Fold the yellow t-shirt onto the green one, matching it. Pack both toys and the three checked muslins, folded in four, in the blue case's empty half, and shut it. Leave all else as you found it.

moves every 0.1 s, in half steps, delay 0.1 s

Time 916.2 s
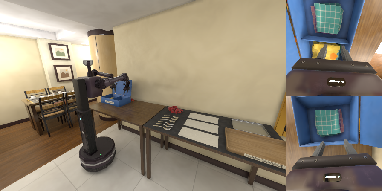C515 R419618713466591523556500583067e432536624 L358608722503600499445501417048e285520721

R539508483512500518503 L438466465e455468490
R539506483512500518500 L440466466499500504500e454468486
R537508483512500518500 L438466465499500504505e454462480
R532514486512504518500 L434464463e446470481
R528522490512506518500 L432460463e438480481
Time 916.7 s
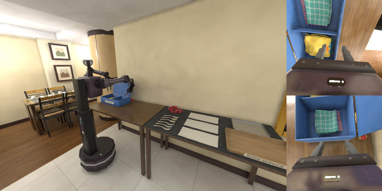C515 R428621710453582532556500583070e437542615 L343599714500600500445500417053e270510716

R525526493514508518500 L430460462e435474473
R527526494514508516503 L430460464500502500505e436478469
R527528492512508516500 L430460462e433492475
R527526492514508518505 L430460462e435504477
R527526492514508518500 L432460465e436508477
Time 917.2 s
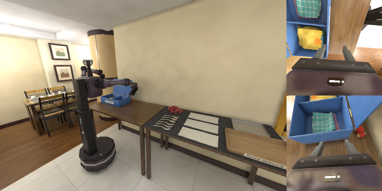C515 R436629708443568545562500578070e440553610 L323588704501600501444501417058e249507709

R525524491512508516500 L436464467e443510476
R515512494 L461476478e470506486
L485492492500500502503
hold
R500500500 L500500500
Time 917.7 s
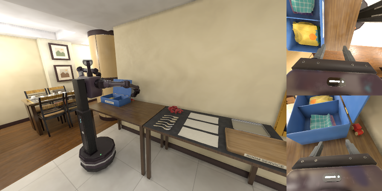C515 R440632707440562551565500576075e440557608 L315583700500600501444501417058e240509706

hold
hold
R496496497502500500500
hold
hold
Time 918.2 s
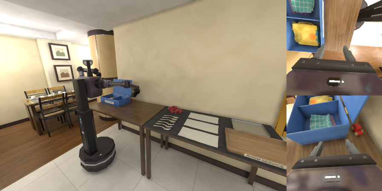C515 R440632707440561551565500576075e440558608 L315583700500600500444500417061e240509706

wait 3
R498500500 L498500500
hold
hold
R498498500
hold
hold
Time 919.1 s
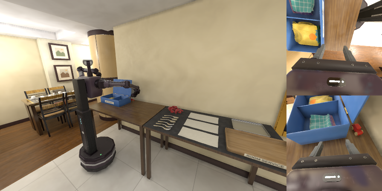C515 R440632707440561551565500576075e440558609 L315583700500600500444500417061e240509706

B506497500
B517492501
B528487501
B536483501
B539482502
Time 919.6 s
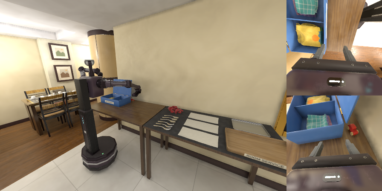C515 R450632714440562551565500576075e450558616 L325583706500600500444500417061e251509712

B538483502
B532485501
B522489501
B510495501
hold
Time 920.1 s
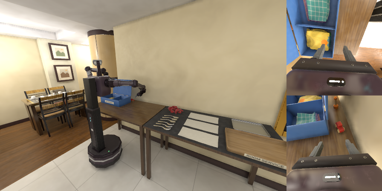C515 R465633723439561551564500577075e465557624 L340583715499600500445500417061e264509720

hold
hold
hold
hold
hold
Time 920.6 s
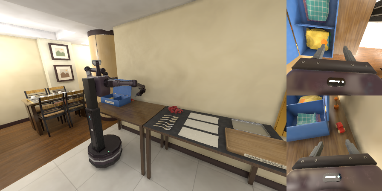C515 R464632723439561551564500577075e464558624 L338584715500600500445500417061e264509720

L496498497
hold
hold
R488510529500496500496
R482524560500494500493
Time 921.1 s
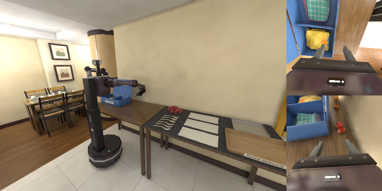C515 R463633725439561550563500577075e463558628 L338583714500600501445500417061e264509720

R476530571498494500500
R477528567498494500500
R469524552500496498500
R463524535
R462526529
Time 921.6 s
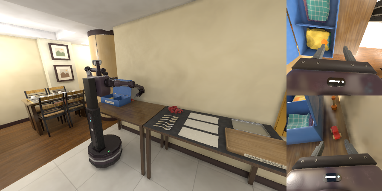C515 R456641742437562547559500580068e452565648 L338583715500600500445500417061e264509720

R462528529
R461528531
R464526529
R476516515
hold
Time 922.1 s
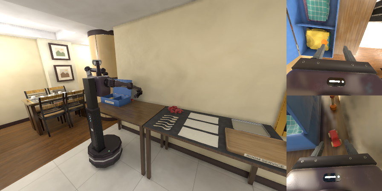C515 R447649750437562547560500580068e444571656 L338584715500600500445500417061e264509720

hold
hold
hold
hold
hold
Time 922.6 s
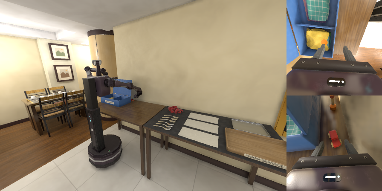C515 R447649750437562547560500580068e444571656 L338583715500600500445500417061e264509720

R499498494
hold
hold
hold
R485510504500500500497
R472522514
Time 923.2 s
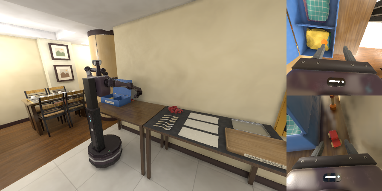C515 R447650751437562547560500580068e443572656 L338583715500600500445500417061e264509720

R465526517
R472522516
R476518513502500500494
R481514507502500500491e466526514
R483510504e473524508
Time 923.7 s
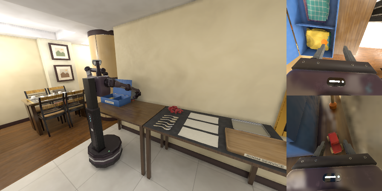C515 R440656756437562547559500581056e433580662 L338583715500600500445500417061e264509720

R486508502e469524508
R488504500
hold
hold
hold
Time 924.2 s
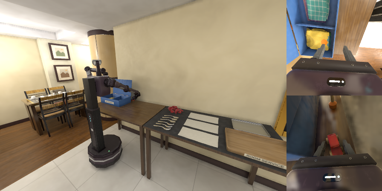C515 R438658757437562547560500580056e428583663 L338583715500600500445500417061e264509720

hold
R497494494500500500495
hold
hold
R497496492
hold
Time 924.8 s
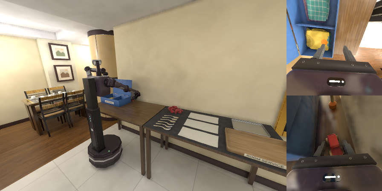C515 R438658757437562547559500580051e428583663 L338583715500600500445500417061e264509720

R497496492500500500495
hold
R497496494500500500495
hold
R497496494500500500495
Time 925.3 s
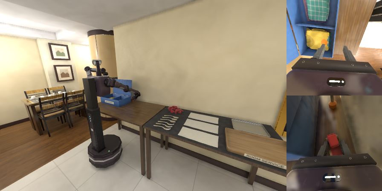C515 R438658757437562547560500580041e428583663 L338583715500600500445500417061e264509720

hold
R495496491500500500495
hold
R497494494500500500495
hold
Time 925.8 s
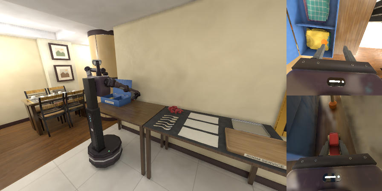C515 R438658757437562547559500580031e428583663 L338583715500600500445500417061e264509720

hold
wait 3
R503488490
R508478487e522474499
R508474483e531468496
R509472481e527474494
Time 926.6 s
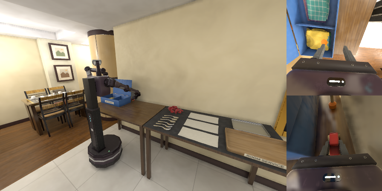C515 R439655757437562547560500580031e433579663 L338583715500600500445500417061e264509720

R520472474500500500500e530478488
R530468470
R535468464
R537468463
R538464457498502500500
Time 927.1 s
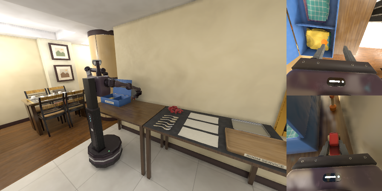C515 R447648750437562547560500580031e444571656 L338583715500600500445500417061e264509720

R535458448498504498500
R536454442499504496500
R532454442496504497500
R505456448496506497500
R476458452497508495500
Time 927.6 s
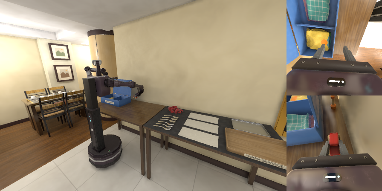C515 R457637736441565548563500577031e459563636 L338583714500600500445500417061e264509720

R464456453497510495500
R462456452496510497500
R464456453496508497500
R464458455497510495500e513482437
R450468465496514497500
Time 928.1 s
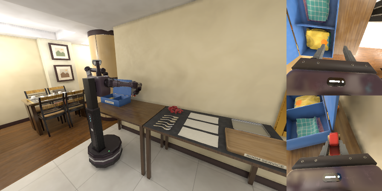C515 R448625724449569551571500571031e466561613 L338583714500600500445500417061e264509720

R435476477498516500500
R428480482498518500500
R428480482498518498500
R428480480498518498500
R429482484498518500500
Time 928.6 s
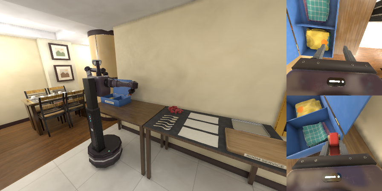C515 R430619718460571557582500558031e466561602 L338583715500600500445500417061e264509720

R431494501498516500500
R431504519500514500500
R430510527500514500500
R430510527500514500500
R430510527500514500500
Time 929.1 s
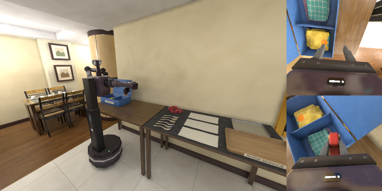C515 R409620722470572563590500543031e465565612 L338583715500600500445500417061e264509720

R430508525500516500500
R430508525500514500500
R434512523500512500500
R453526518500508500500
R472538512e484518528
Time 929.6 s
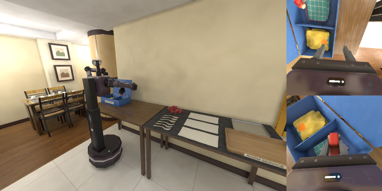C515 R392623729477572565595500533031e460572629 L338583715500600500445500417061e264509720

R481542509
R481540509502500500500
R481542509
R481540509
R489522505
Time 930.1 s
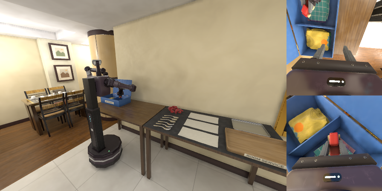C515 R387635733478572566595500532031e456578633 L338583715500600500445500417061e264509720

R498506500
hold
hold
hold
hold
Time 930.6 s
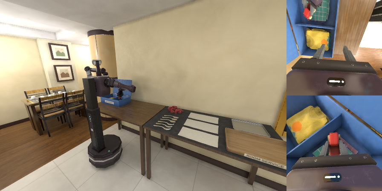C515 R386637733478572566595500532031e456579634 L338583715500600500445500417061e264509720

hold
hold
R500498498
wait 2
R497506495500508500500
R495514491500514500500
R494518487500516500500
R493516489500516500500
R495520491e495508505
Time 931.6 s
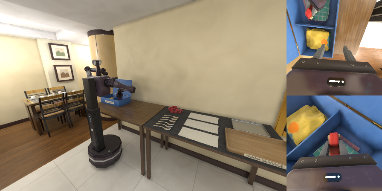C515 R385641732485572568598500521031e454582634 L338583715500600500445500417061e264509720

R499524494
R501524496
R501526496
R499526496
R499522496
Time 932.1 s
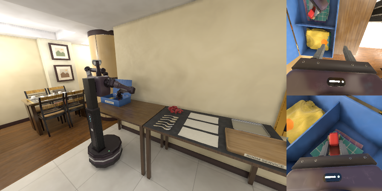C515 R384649731486572568598500520031e453584634 L338583715500600500445500417061e264509720

R500512498
R500504498
hold
hold
R500498498500500500525
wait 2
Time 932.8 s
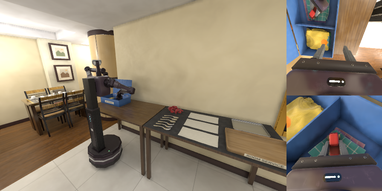C515 R384651731486572568598500520031e453585634 L338583715500600500445500417061e264509720

hold
hold
hold
hold
hold
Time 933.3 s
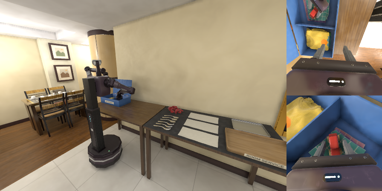C515 R384651731486572568598500520056e453585634 L338583715500600500445500417061e264509720

R501484492
R502468486
R502464486
R504464484e511482495
R507454481e513478492
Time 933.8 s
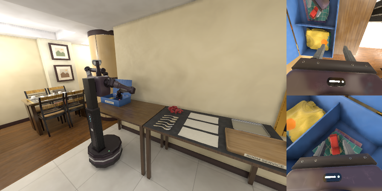C515 R385643728486572568598500520056e455582632 L338583715500600500445500417061e264509720

R511446477e516476486
R513440476e516474486
R514440474e516472488
R514440474
R511444477
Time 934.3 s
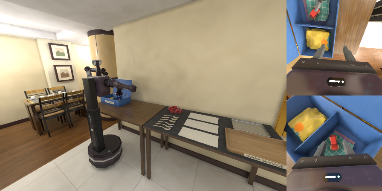C515 R388627722486572568598500520056e459575628 L338583715500600500445500417061e264509720

R506466487
hold
R500500498
hold
hold
hold
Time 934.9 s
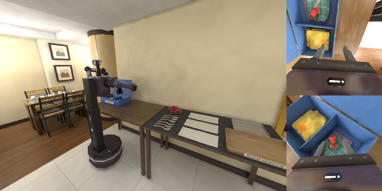C515 R389623720486572568598500520056e460573627 L338583715500600500445500417061e264509720

R523482495508490503500
R547466494517478506497
R560460492521474509500
R560458492521474509500
R558460492519474509500
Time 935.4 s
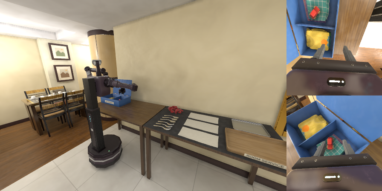C515 R401615719469561573593502538053e465569606 L338583714500600500445500417061e264509720

R557460494519474509497
R555460493519474509500
R555462493519476509500
R552464503518480515500
R548464517515484520496e501496504
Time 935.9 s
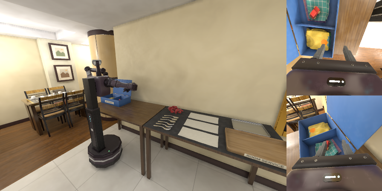C515 R417605718447544573581501558050e464564592 L338583714500600500445500417061e264509720

R547466523513486522500
R547466525515488522500
R545466522515488522500
R547464523513486522496
R547464523513486522500
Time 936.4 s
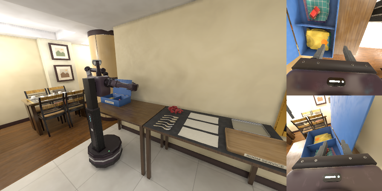C515 R431595725431521569572509569042e465566598 L338583715500600500445500417061e264509720

R548466521515488522500
R548466521515488522500
R545464522513486520500
R536466533504488513500
R526468544497490508497
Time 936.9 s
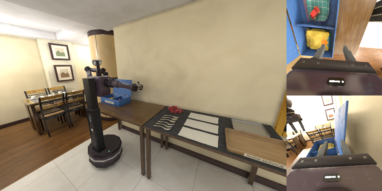C515 R444586732421501561561513578042e464569613 L339583714500600500445500417061e264509720

R520470547495490505497
R518472545495490503500
R511482526
R501492506
R499498496500500500500
